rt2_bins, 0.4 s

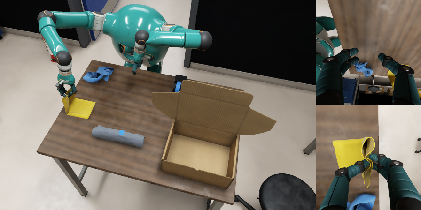R 602 -215 104, 21 -9 -97, -1 -100 9, 0, tips 0 -4 141, 12 10 146, -12 9 144. L 378 107 173, -4 -20 -98, 100 -1 -4, 47, tips 0 32 146, 12 -31 147, -12 -31 147. Base. Camera 1321 470 1184, -58 -15 -80, -25 97 1

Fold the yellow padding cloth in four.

0 128 134 127 119 128 128 255 128 128 128 128 128 128 128 128 128 128 128 128 128 128 128 160 128 128 128 128 128 128 128 128 128 128 128 128
